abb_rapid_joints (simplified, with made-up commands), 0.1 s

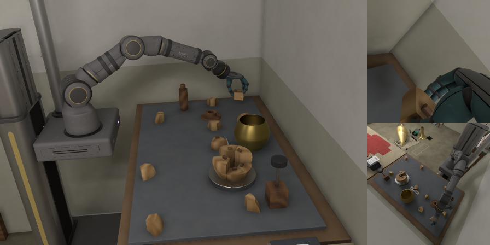R joints -22 54 -13 59 13 21 -3, 702 181 94, 17 3 -98, 96 20 17, 37, tips 13 13 104, 17 63 105, 3 63 105. Torso joints 460. Base. Camera 419 -1230 694, 2 89 -46, 100 -6 -5
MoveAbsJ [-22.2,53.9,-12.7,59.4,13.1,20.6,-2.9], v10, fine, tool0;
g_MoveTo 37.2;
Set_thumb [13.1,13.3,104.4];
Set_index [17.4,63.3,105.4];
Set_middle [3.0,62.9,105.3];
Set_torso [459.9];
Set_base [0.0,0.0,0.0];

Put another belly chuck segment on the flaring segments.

MoveAbsJ [-19.0,45.2,-13.3,65.4,13.0,23.4,-4.3], v400, fine, tool0;
g_MoveTo 22.5;
Set_thumb [13.8,24.6,102.7];
Set_index [17.1,55.5,104.3];
Set_middle [3.2,58.5,104.4];
